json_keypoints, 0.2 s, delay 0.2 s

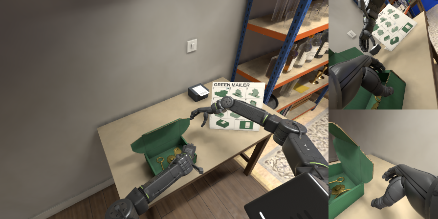R 638 -246 929, -7 57 -82, 94 32 14, 61, tips 13 2 104, 17 76 105, 3 77 105, -11 76 102, -23 78 91. L 507 -121 860, 20 -22 -96, -64 71 -29, 49, tips 12 -9 105, 18 -71 106, 3 -71 105, -10 -70 102, -23 -72 92. Base. Camera 106 198 1672, 66 -31 -68, -48 -87 -8
{"right": {"points": [646.8, -314.2, 1027.2, 600.0, -259.0, 923.2, 676.1, -232.8, 934.6], "thumb": [12.8, 2.2, 104.4], "index": [17.2, 75.6, 105.0], "middle": [3.5, 76.7, 105.2], "ring": [-10.5, 76.5, 102.3], "little": [-22.7, 77.8, 90.7]}, "left": {"points": [483.9, -95.1, 975.2, 485.5, -96.7, 850.3, 529.5, -146.0, 870.6], "thumb": [12.4, -8.9, 104.5], "index": [17.8, -70.6, 105.8], "middle": [3.3, -70.7, 105.4], "ring": [-10.5, -70.5, 102.0], "little": [-23.0, -72.4, 91.9]}, "base": [0.0, 0.0, 0.000]}

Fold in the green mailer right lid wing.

{"right": {"points": [651.1, -292.8, 1019.8, 607.6, -231.1, 920.5, 671.4, -209.0, 929.7], "thumb": [12.9, 10.0, 104.5], "index": [17.2, 69.0, 105.0], "middle": [3.5, 70.4, 105.2], "ring": [-10.5, 69.6, 102.3], "little": [-22.6, 70.9, 91.3]}, "left": {"points": [486.3, -96.1, 967.7, 485.9, -96.2, 843.0, 529.5, -144.8, 861.3], "thumb": [12.5, -8.5, 104.4], "index": [17.8, -70.4, 105.8], "middle": [3.3, -66.7, 106.4], "ring": [-10.5, -70.9, 102.0], "little": [-23.0, -72.8, 91.8]}}
